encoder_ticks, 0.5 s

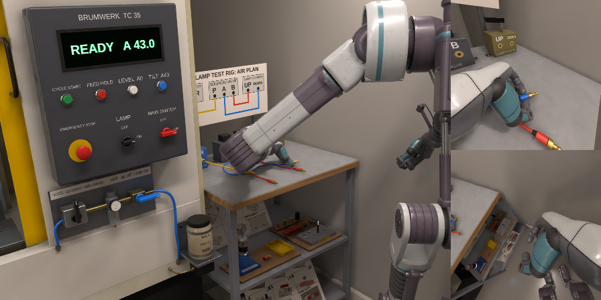R joints 4 17 -34 139 14 -89 88, 351 66 89, -16 74 -66, 78 -31 -54, 15, tips 24 33 133, 26 83 135, 8 55 93. L joints 5 51 -1 93 77 -37 18, 603 476 0, 16 -59 -79, -96 -28 1, 8, tips 25 -37 133, 27 -77 135, 9 -54 93. Torso joints 538. Base. Camera -1240 341 645, 93 22 -29, 21 -98 -5
2096,2241,1663,3629,2208,1031,3044,15,24,33,133,26,83,135,8,55,93,2100,2628,2039,3105,2924,1630,2249,8,25,-37,133,27,-77,135,9,-54,93,538,0,0,2048

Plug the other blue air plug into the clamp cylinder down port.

2097,2241,1663,3628,2207,1030,3044,16,24,33,133,26,83,136,8,55,93,2101,2627,2039,3102,2927,1631,2245,2,24,-42,133,27,-75,135,9,-55,93,538,0,0,2048
